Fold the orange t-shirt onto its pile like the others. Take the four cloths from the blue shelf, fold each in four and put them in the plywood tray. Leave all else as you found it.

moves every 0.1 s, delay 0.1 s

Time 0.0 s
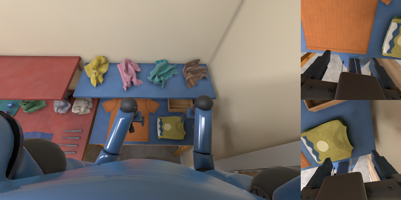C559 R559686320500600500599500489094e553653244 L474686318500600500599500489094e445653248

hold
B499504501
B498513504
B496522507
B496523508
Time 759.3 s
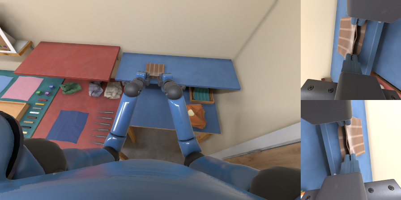C559 R516651382483548586502413549005e546650259 L493651384528548583493587452008e452652265

R500496500500500500513 L500496500500500500506
R500496500 L500497500
R500497499 L500497499
R500497496 L499496497
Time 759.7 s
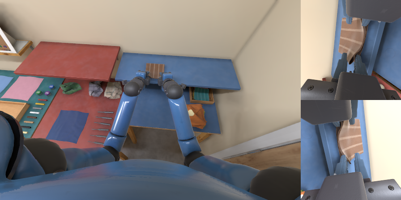C559 R516649382483548586502413549020e546650260 L493649384528548583493587452020e452651266

R501497493 L498496494
R502497488 L497496489
R503496484 L495495485500500500503
R504496481500500500503 L494495483
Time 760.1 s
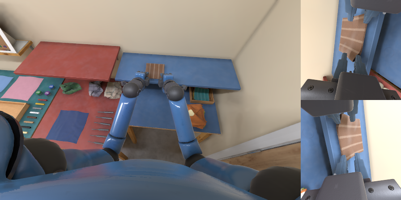C559 R516648378483548586502413549020e547651257 L492648380528548583493587452020e451652263

R504497481500500500503 L494496483
R502498488500500500503 L497497489
hold
hold
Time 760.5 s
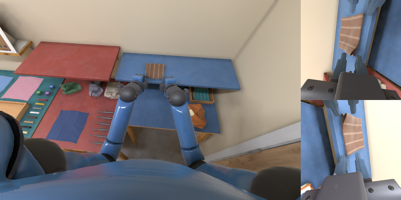C559 R518647372483548586502413549023e548652252 L490646375528548583493588452023e449653259

hold
hold
hold
hold
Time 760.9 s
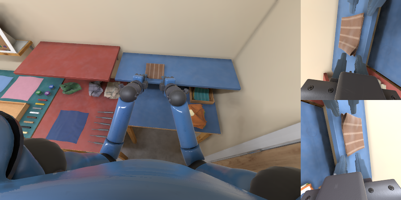C559 R518647371483548586502413549023e548652251 L490646375528548583493587452023e449653258

hold
hold
R501502498502501499500 L499499502497499498500
R501504495503502499500 L499497504494498496500
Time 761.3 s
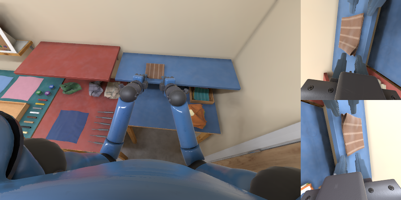C559 R518647372483548586502413549023e548652252 L490646375528548583493587451023e449653259

R500505492504502498500 L499495506491497494500
R500506490505502498503 L499495507488497492500
R500507489505502498500 L499495507486496492500
R500506489505502498505 L500495506486496492500
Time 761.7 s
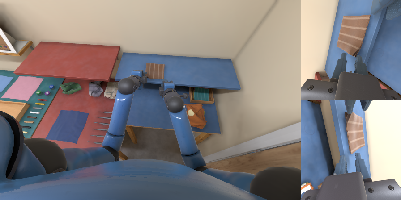C559 R518650367488542590501409542023e550653244 L490644378530560575506577436023e452651269

R499504489505503498500 L501495507487496492500
R497503489505503498500 L502495507487496493500
R496501490505502498500 L503494508486495493500
R496498491506502498505 L504492511487494492503
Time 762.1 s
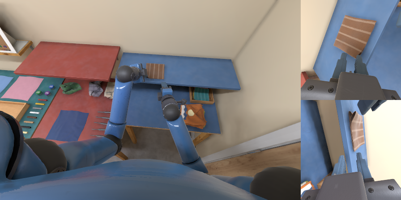C559 R517651362493535593499406535028e553653238 L491642381533570563519561423023e455647281

R495494493506503498500 L506487515488493492500
R493492495506504499503 L509485517489492491500
R494494496506504500500 L511486519490491492500
R494498497505504500500 L512489519490491493500
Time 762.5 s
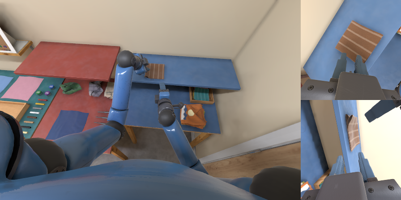C559 R514649360498526597499403526036e554653236 L494636389535576555536543417023e458640295

R494501498504504500500 L512493517489491493500
R495503498503504500505 L512496515489491493500
R494506498503504500500 L512500514488491495500
R492507498503504500500 L512504512487491496500
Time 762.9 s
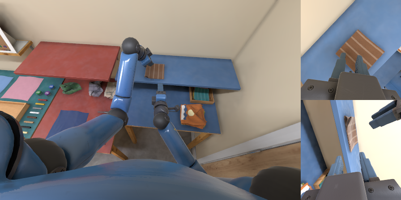C559 R511650359505521598501402521041e553653237 L500635396535582545551524417026e461631306

R491508497504504500500 L511509509487492497500
R490508496504504500506 L510515505487493498500
R487509496504503500500 L508525500487494500500
R485509496504503500500 L506532497487496501500
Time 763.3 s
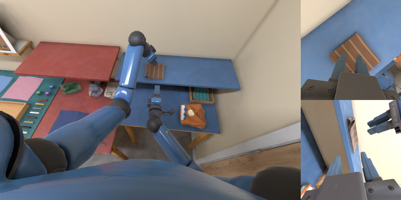C559 R507654357510515598502401515047e552653238 L504642399533589532561506421026e464626311

R487507498503503499500 L505529498492498501500
R489503500501503499500 L503521502497498500500
R494501500500502500500 L501512502
hold
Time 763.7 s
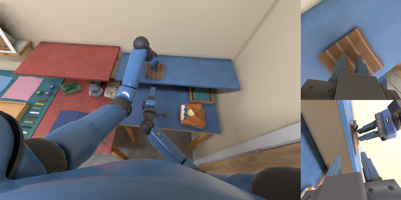C559 R502656357514512598502401512047e549653241 L506652399532591525563499422026e465625312

R500500500
hold
hold
hold
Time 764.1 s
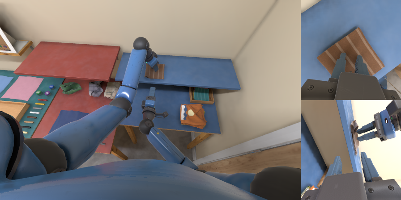C559 R502656357514512598502401512047e548653242 L506652399532591525563500422026e465625312

L500501500
L500504500
L500504499500501501500
L500502499
hold
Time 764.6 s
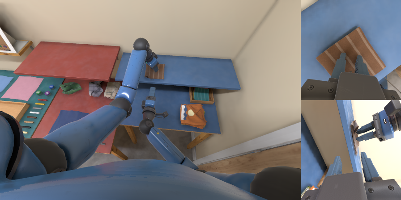C559 R502656357514512598502401512047e549653241 L506653399531592525562500422026e465625312

L500501500
L500502500
hold
L500501500500500500497
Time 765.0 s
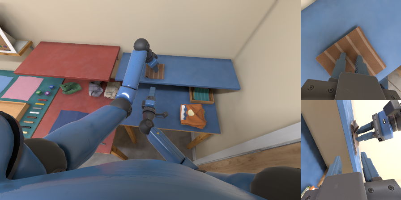C559 R502656357514512598502401512047e549653241 L506654399531592525562500422026e465625311

L500501500500500500509
L500501499
L500502498500500500490
L500502497
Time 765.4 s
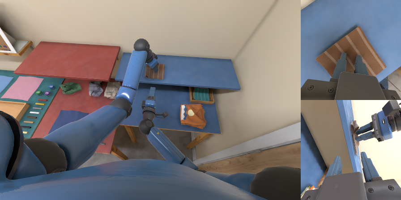C559 R502656357514512598502401512047e549653242 L506654399531592525562500422023e465626311

L499502496
L499502495
L499502494500500500505
L499502492
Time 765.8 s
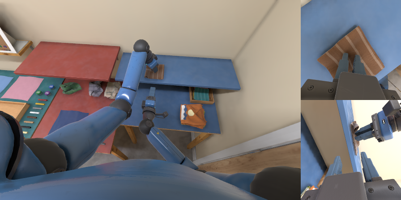C559 R502656357514512598502401512047e548653242 L506654397531591526562500422015e465627310

L499503491
L499503490
L499502489
L499502488
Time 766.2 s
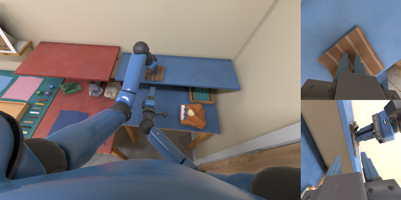C559 R502656357514512598502401512047e549653242 L505654394532591526562501422015e464629308

L499503487
L499503487
L498503486
L499503489
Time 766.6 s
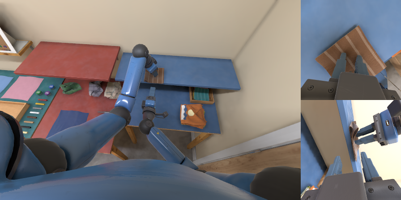C559 R502656357514512598502401512047e549653242 L505654388532591526562501422025e463633303

L500503494
hold
hold
R501500512500500500497
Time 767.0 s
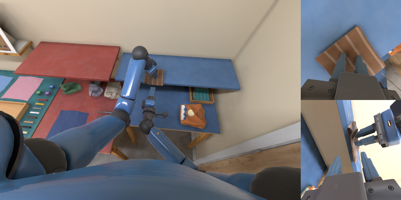C559 R502656357514512598502401512047e549653242 L505654386532591526562501422025e463634302

R502499524500500500495
R503498527
R502499523
R501499518500499500497
